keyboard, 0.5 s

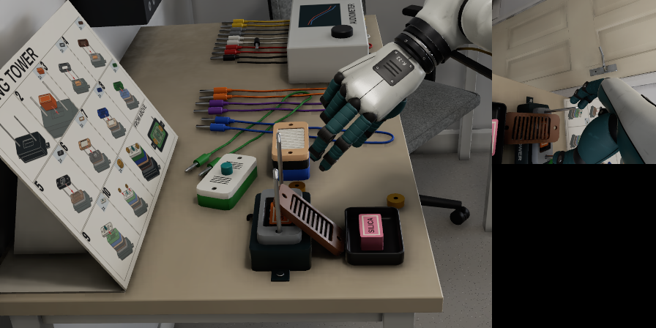R 86 439 794, -51 84 20, -60 -18 -78, 73, tips 15 3 124, 24 91 125, 7 91 125, -10 40 66, -22 39 60. Base. Camera 1441, -4 50 87, 100 8 0

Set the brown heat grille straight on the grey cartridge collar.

> d20 f23 s3 i10 q23 j9
